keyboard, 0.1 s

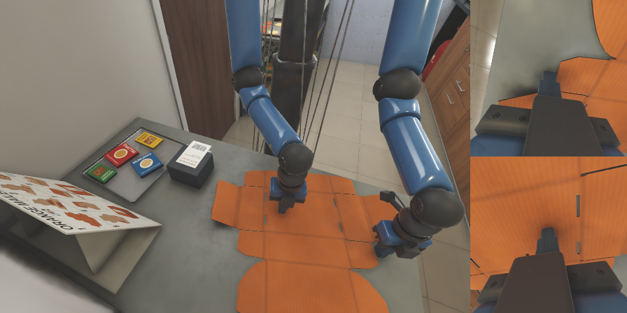R 135 595 338, 0 100 0, -99 0 11, 0. L 378 597 209, 0 100 -1, -99 0 11, 0. Base. Camera 610, -1 73 68, 100 2 0

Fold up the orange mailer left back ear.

L> a3 r1 w1 B 0 0 0.1
